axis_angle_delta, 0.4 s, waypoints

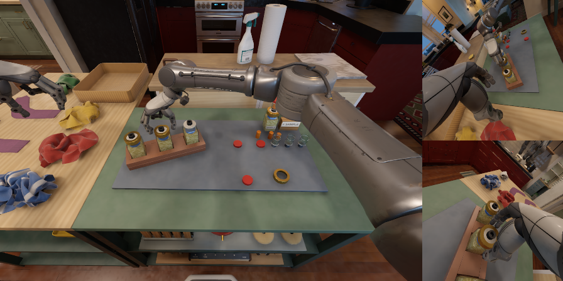R 637 191 148, 1 -1 -100, -14 99 -1, 68, tips 12 9 134, 26 93 136, 7 93 136, -11 43 71. L 546 479 305, 0 0 -100, -54 84 0, 67, tips 12 -9 134, 25 -93 136, 7 -93 135, -11 -43 71. Base. Head 0 46. Camera 137 2 599, 69 0 -72, 0 -100 0

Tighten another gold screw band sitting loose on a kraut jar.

right position: -0.3 0.2 -0.1; rotation: 0.00 0.04 1.00 23.1; gripper: 5.7; thumb: 0.1 0.7 0.0; index: 0.0 -0.6 0.0; middle: 0.0 -0.7 0.0; ring: 0.0 0.0 0.0
left position: 0.0 0.1 0.0; rotation: 0.66 -0.73 0.20 0.1; gripper: 6.8; thumb: 0.0 0.0 0.0; index: 0.0 -0.1 0.0; middle: -0.1 -0.1 0.0; ring: 0.0 -0.1 0.0
base: 0.0 0.1 0.0
head: 0.6 -0.1
